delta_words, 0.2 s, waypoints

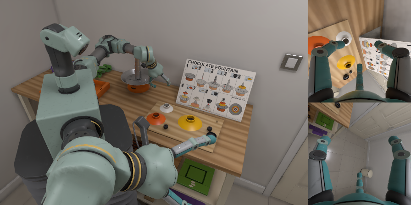R 73 374 269, 69 57 44, 70 -36 -62, 142, tips 0 -82 147, 71 41 147, -71 41 147. L 47 620 1056, 37 87 33, 13 -40 91, 82, tips 0 49 147, 42 -24 146, -43 -25 146. Camera 820, 0 59 81, 100 0 0

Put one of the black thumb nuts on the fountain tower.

R right 0 L right 51 down 15 near 46 tipnear 4 ccw 1 tipleft 3 open 1t500499500i500500500m500500500
